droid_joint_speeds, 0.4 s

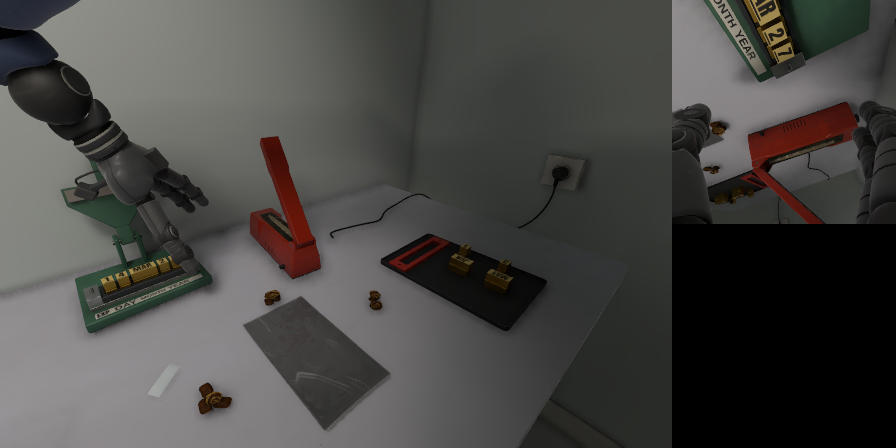R joints 89 -12 -123 53 -84 0 171, 893 74 119, 14 -44 -89, 95 -20 25, 152, tips 0 -88 178, 15 87 179, -15 88 179. Torso joints 785. Base. Camera 329 82 370, 79 -43 -44, -48 -87 0

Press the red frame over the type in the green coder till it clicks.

[0.03, 0.03, 0.03, 0.09, -0.02, -0.01, 0.03, 0.10, 0.000, 0.030, 0.000, 0.000, -0.031, 0.001, 0.000, -0.032, 0.001, 0.000, 0.000, 0.000, 0.000]
